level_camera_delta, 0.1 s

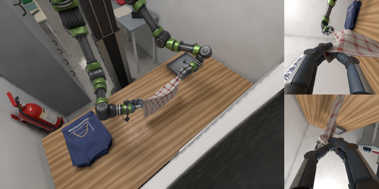R -68 718 383, 62 53 58, -78 37 50, 0, tips 0 1 142, 12 4 147, -12 1 148. L 200 719 579, -81 0 -59, 0 100 0, 0, tips 0 -1 141, 12 -6 147, -12 -4 147. Base. Camera 1049, -7 85 52, 100 8 0

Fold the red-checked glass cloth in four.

R499503500t500523485i500475485m500477485 L500503501500500500501t500478485i500526485m500524486 B500500500
